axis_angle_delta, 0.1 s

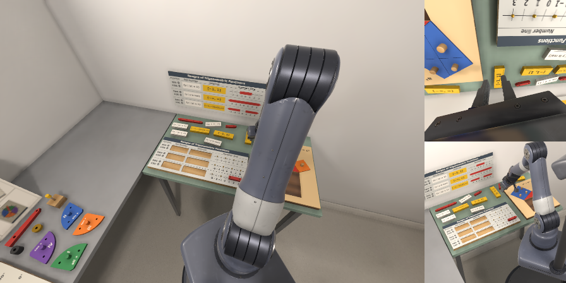R 421 -306 98, 39 -18 -90, 39 92 -1, 27. Base. Camera 11 119 719, 59 -28 -76, -42 -91 0

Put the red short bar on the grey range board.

position: 1.6 -2.1 0.1; rotation: -0.02 -0.04 -1.00 9.8
base: 0.0 0.0 0.0
